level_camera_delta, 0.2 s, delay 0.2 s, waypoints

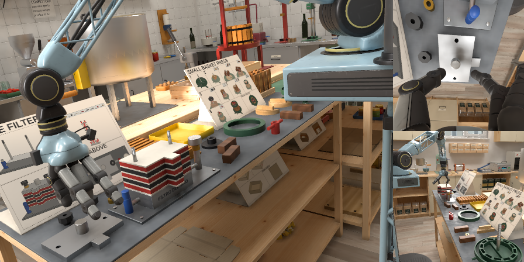R -339 372 746, 3 100 -2, 79 -4 -61, 58, tips 0 -42 176, 30 125 157, 0 39 178, -30 123 159. Base. Camera 472, -4 30 95, 99 13 0

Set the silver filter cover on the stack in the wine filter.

R497526503500500500485t500509500i500500501m500491500r500502499 B500500501
